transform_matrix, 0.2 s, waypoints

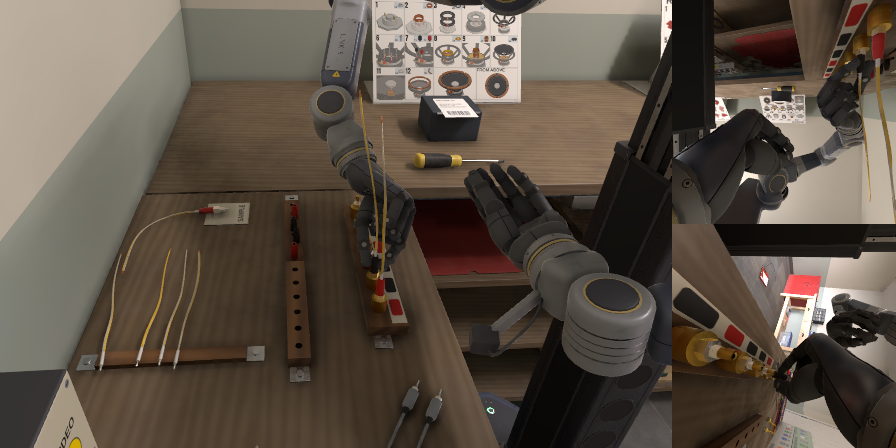R 314 3 63, 34 71 -62, -90 43 0, 0, tips 14 35 124, 16 57 125, 7 43 69, -10 40 61, -21 39 55. L 204 33 196, 34 -82 46, 48 57 66, 0, tips 15 -41 123, 22 -51 126, 4 -50 125, -12 -51 122, -27 -53 109. Base. Camera 466 542 493, -14 -82 -56, -99 15 3
right matrix: -0.263 -0.904 0.337 0.314 -0.557 0.427 0.712 0.003 -0.788 0.000 -0.616 0.063; gripper: 0.000; thumb: 0.014 0.035 0.124; index: 0.016 0.057 0.125; middle: 0.007 0.043 0.069; ring: -0.010 0.040 0.061; little: -0.021 0.039 0.055
left matrix: 0.809 0.482 0.336 0.204 0.000 0.572 -0.820 0.033 -0.587 0.664 0.463 0.196; gripper: 0.000; thumb: 0.015 -0.041 0.123; index: 0.022 -0.051 0.126; middle: 0.004 -0.050 0.125; ring: -0.012 -0.051 0.122; little: -0.027 -0.053 0.109
base: 0.000 0.000 0.000

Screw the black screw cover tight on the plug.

right matrix: -0.555 -0.425 0.715 0.313 -0.258 0.905 0.338 0.005 -0.791 0.004 -0.612 0.063; thumb: 0.016 0.043 0.121; index: 0.017 0.050 0.122; middle: 0.007 0.043 0.066; ring: -0.010 0.041 0.057; little: -0.021 0.041 0.052
left matrix: 0.811 0.480 0.334 0.204 -0.001 0.571 -0.821 0.034 -0.585 0.666 0.464 0.196; thumb: 0.016 -0.044 0.123; index: 0.021 -0.048 0.125; middle: 0.005 -0.049 0.124
